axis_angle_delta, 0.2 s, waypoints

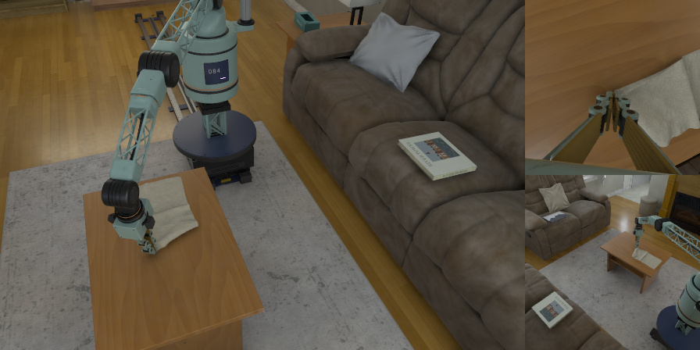R 922 -501 478, -13 12 -98, -84 52 17, 1. Base. Camera 1946 -478 1688, -69 28 -67, 36 93 1

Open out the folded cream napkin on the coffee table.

position: 0.0 0.0 0.0; rotation: -0.66 -0.74 -0.13 0.2; gripper: 0.2
base: 0.0 0.0 0.0
